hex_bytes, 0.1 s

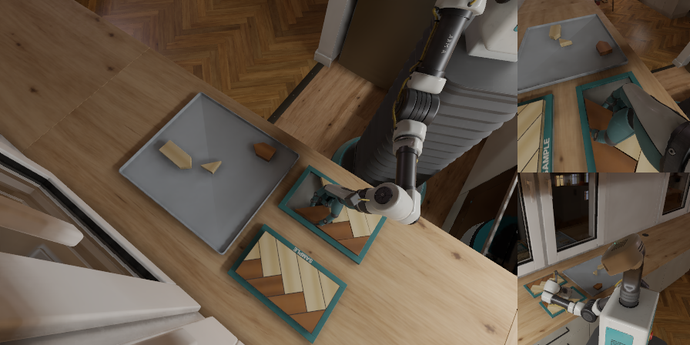R 164 820 239, -49 79 -36, -32 22 92, 31, tips 14 13 124, 15 74 125, 6 45 63, -10 43 56, -22 42 51. Base. Camera 851, -1 91 41, 100 1 0

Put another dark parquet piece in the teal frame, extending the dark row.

8007FE7FA800800800D467FC7E380680082180B800800800800800800800800800800800800
